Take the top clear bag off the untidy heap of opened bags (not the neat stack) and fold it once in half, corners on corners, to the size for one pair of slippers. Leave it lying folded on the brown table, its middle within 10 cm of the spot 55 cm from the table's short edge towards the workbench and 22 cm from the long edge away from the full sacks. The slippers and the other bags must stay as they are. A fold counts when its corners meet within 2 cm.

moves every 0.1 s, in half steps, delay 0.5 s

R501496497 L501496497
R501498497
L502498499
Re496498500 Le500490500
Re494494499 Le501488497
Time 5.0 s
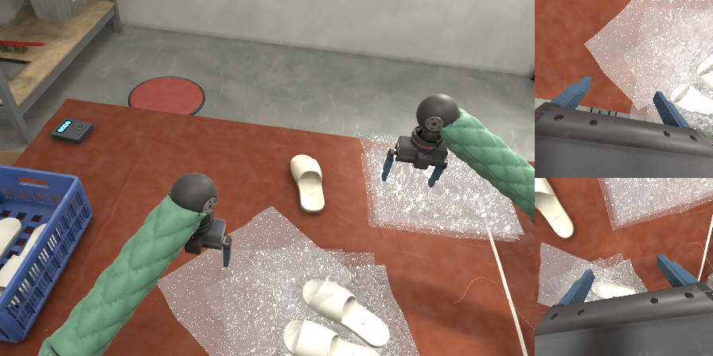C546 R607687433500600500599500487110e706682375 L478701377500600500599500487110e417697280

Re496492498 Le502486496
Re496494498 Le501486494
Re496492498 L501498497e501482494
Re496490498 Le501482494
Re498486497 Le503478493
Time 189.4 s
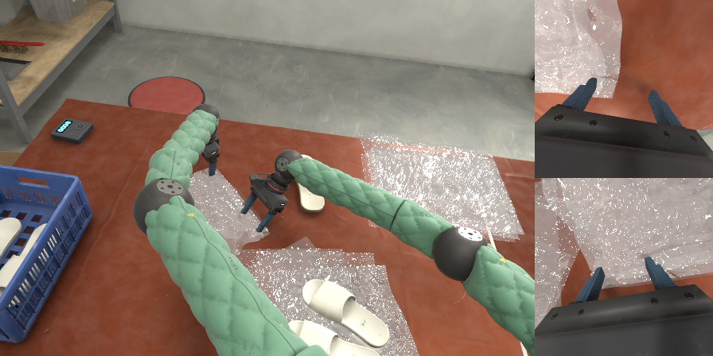C546 R507748441453581466441500581071e623681373 L465747501493599510442487581091e465654373

L497502507
L499502506
L499502503
hold
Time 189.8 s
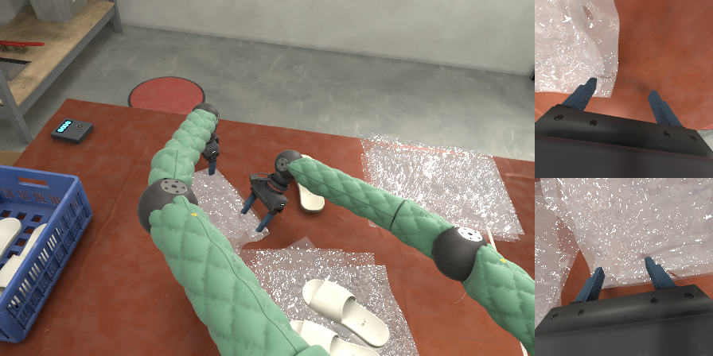C546 R506748441453581466441500581071e623681373 L464748502493599510442488581091e466655375

hold
L500490500
L500480500
L500472500
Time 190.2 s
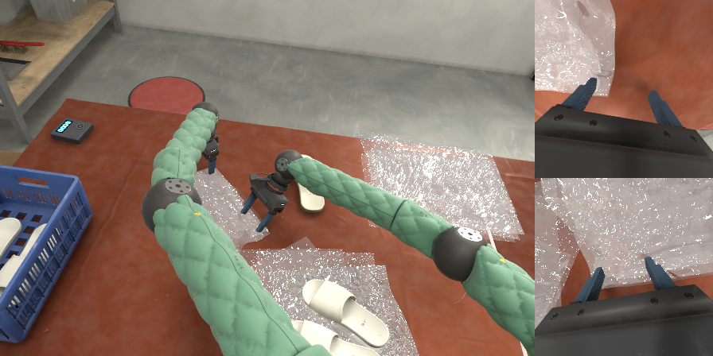C546 R506748441453581466441500581071e623681373 L464748503493599510442488581091e468655376

L503468493
L516472476
L529480459
L536484452e478486483
R502506496 L536484455
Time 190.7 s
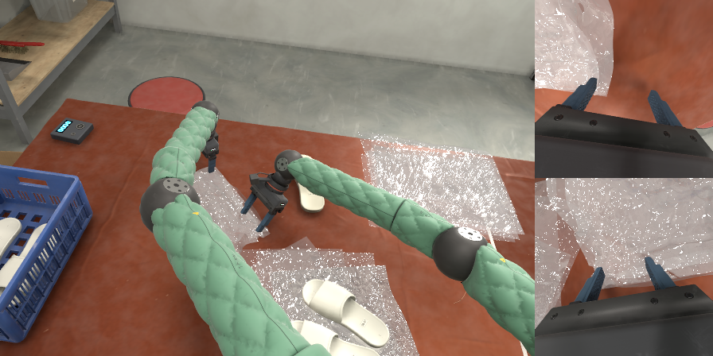C546 R506748441453581466441500581071e623681373 L464746504493599511442487580091e467655375

L523488472
R504504495
hold
hold
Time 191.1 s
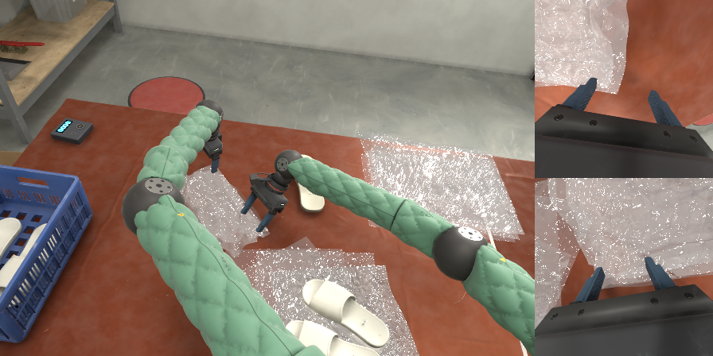C546 R506748441453581466441500581071e623681373 L468741498492599512442486580091e461650371

hold
hold
hold
L501496497
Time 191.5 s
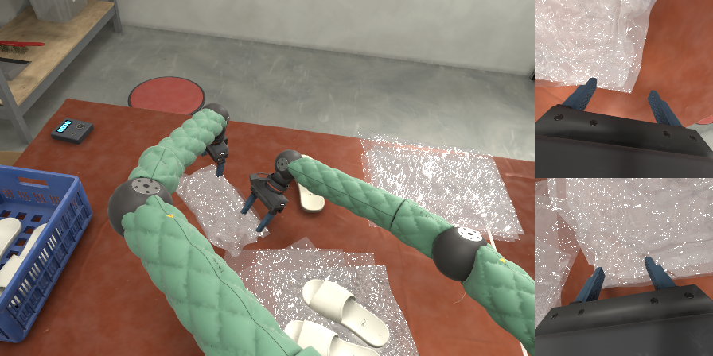C546 R506748441453581466441500581071e623680373 L472740494492599511442486580091e456647367

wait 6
L505476474495504496475
L510458452490508495460
L509450443489508493460
L512454439489508493465
Re458504486 L511472430492508491500e468496468
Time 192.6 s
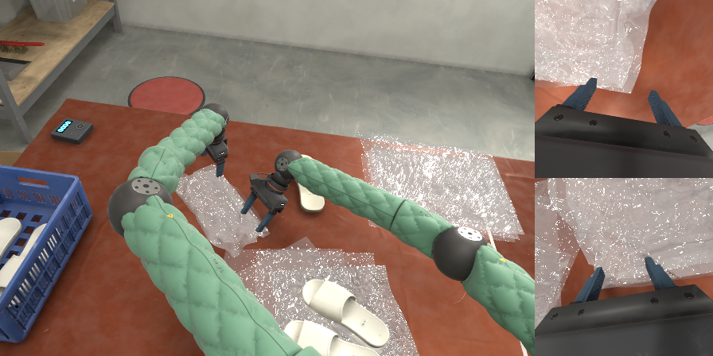C546 R506748441453581466441500581071e623680373 L472740494492599511442486580091e456647367

L513488422496508490490e459500457
L510496417498508489500e455508450
L509496415500508488490e455508446
L509496415500506488500
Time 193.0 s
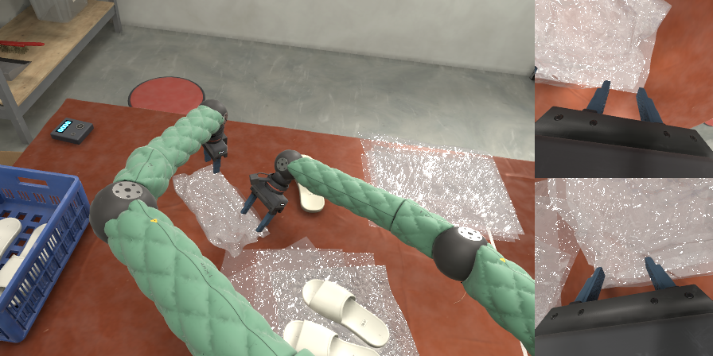C546 R506748441453581466441500581071e623680373 L473733484497600505446494584037e450644362

L511496416498506489490
L511498416498508489500
L510500421499506491500
L503522451499504494500
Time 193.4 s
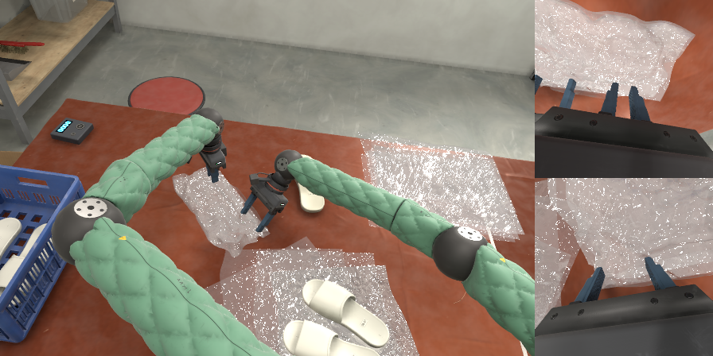C546 R506748441453581466441500581071e623680373 L476731467505600503451499587011e439642350

L497546480e502510508
L497558495
L496554498
L492540495
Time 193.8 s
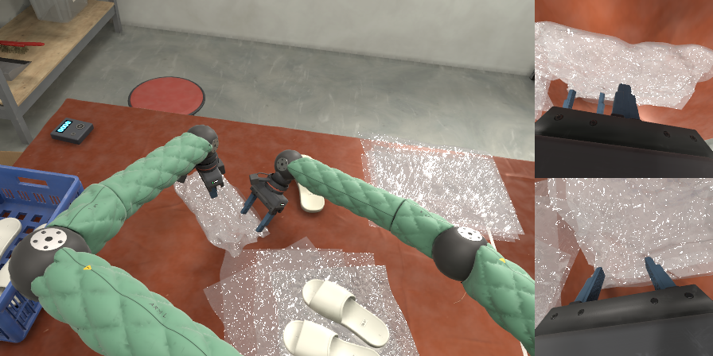C546 R506748441453581466441500581071e623680373 L478731450512599503455503589000e429643335

L493526497
L493520497
L493518497501500502500
L482512494499500510500
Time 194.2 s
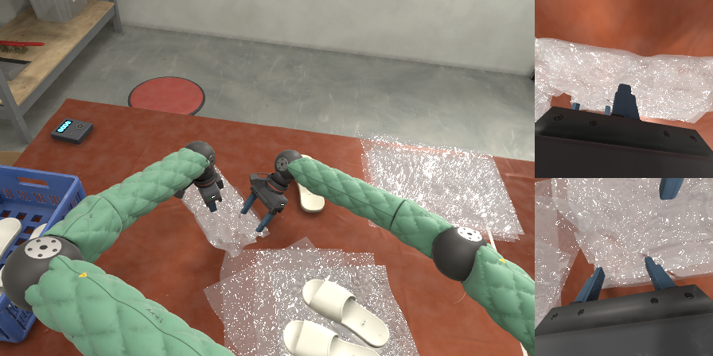C546 R506748441453581466441500581071e623680373 L478741445514599502457504590000e427645331

L471504492498500520500
L464502491496500524500
L461502491494498525500
L463500490494498525500
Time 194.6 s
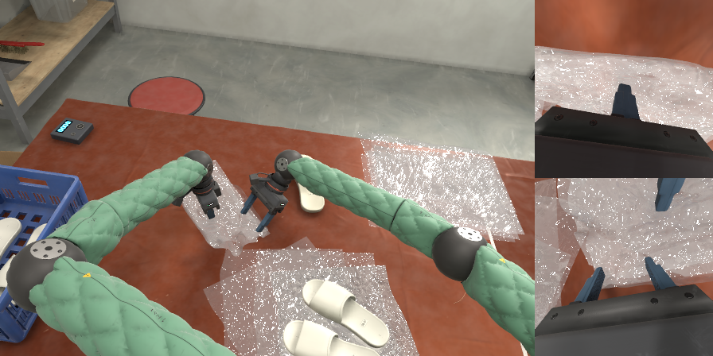C546 R506748441453581466441500581071e623680373 L476748445514599502457504590000e427648332

L464498491495500526500e515494524
L461498491495500526500e516492526
L461498491494500525500
L461498491495500522500
